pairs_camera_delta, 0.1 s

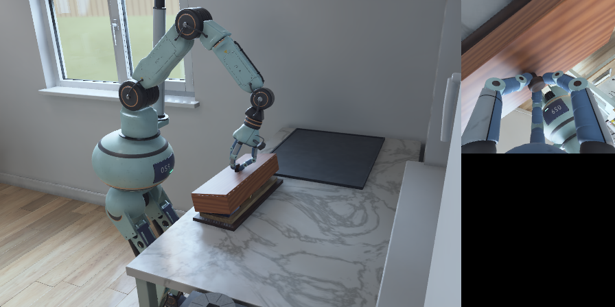R 18 41 1454, -36 90 26, -93 -34 -11, 21, tips 0 -19 146, 16 7 145, -17 8 145. Base. Camera 700, -4 -93 -36

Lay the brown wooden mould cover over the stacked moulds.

position x=+0 y=-1 z=+0 rotation rx=-0.1 ry=+0.0 rz=+0.0 grip=-15 thumb thumb_x=+0 thumb_y=+22 thumb_z=-12 index index_x=-18 index_y=-11 index_z=-11 middle middle_x=+21 middle_y=-14 middle_z=-13
